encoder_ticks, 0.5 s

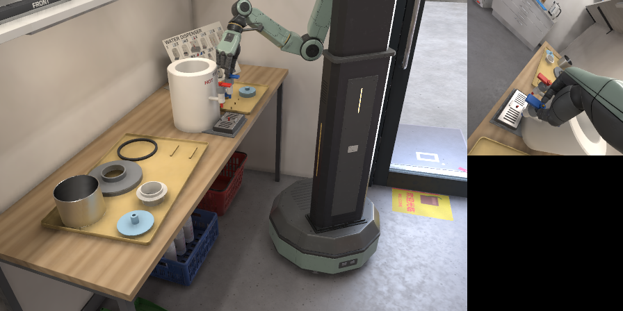R joints -77 9 118 31 -101 -53, 75 476 1037, 6 10 -99, -78 63 2, 6, tips 19 38 148, 21 73 150, 8 54 75, -13 52 67. Torso joints 771. Base. Camera -1499 841 1683, 81 -19 -55, -25 -97 -4
1168,2155,3387,2402,902,1449,6,19,38,148,21,73,150,8,54,75,-13,52,67,771,0,0,2048

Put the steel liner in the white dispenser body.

1170,2155,3386,2402,903,1448,14,19,34,148,20,79,150,8,53,85,-13,50,77,771,0,0,2048
